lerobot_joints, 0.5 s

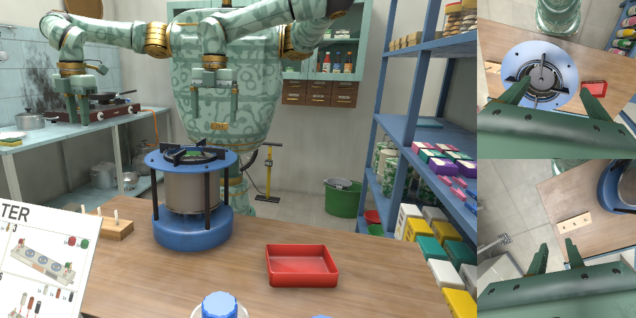R joints 117 71 -122 120 -117 95 -148, 369 -347 308, -1 -1 -100, 25 97 -2, 34. L joints 109 17 -105 119 122 -87 117, 330 25 329, 3 -1 -100, 13 99 -1, 97. Torso joints 455. Base. Camera 1112 212 463, -94 -14 -30, -16 99 2
{"right_j1.pos": 116.7, "right_j2.pos": 71.5, "right_j3.pos": -121.8, "right_j4.pos": 120.3, "right_j5.pos": -116.8, "right_j6.pos": 95.3, "right_j7.pos": -147.7, "right_grip.pos": 31, "left_j1.pos": 108.9, "left_j2.pos": 17.1, "left_j3.pos": -105.3, "left_j4.pos": 118.8, "left_j5.pos": 122.4, "left_j6.pos": -87.1, "left_j7.pos": 116.6, "left_grip.pos": 88, "t1.pos": 455.3, "forward.pos": 0.0, "left.pos": 0.0, "turn_left.pos": 0.0}

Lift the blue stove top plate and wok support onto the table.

{"right_j1.pos": 116.7, "right_j2.pos": 71.6, "right_j3.pos": -121.8, "right_j4.pos": 120.5, "right_j5.pos": -116.8, "right_j6.pos": 95.4, "right_j7.pos": -147.6, "right_grip.pos": 31, "left_j1.pos": 109.0, "left_j2.pos": 17.2, "left_j3.pos": -105.3, "left_j4.pos": 118.9, "left_j5.pos": 122.3, "left_j6.pos": -87.1, "left_j7.pos": 116.7, "left_grip.pos": 88, "t1.pos": 455.3, "forward.pos": 35.9, "left.pos": 22.3, "turn_left.pos": 0.5}
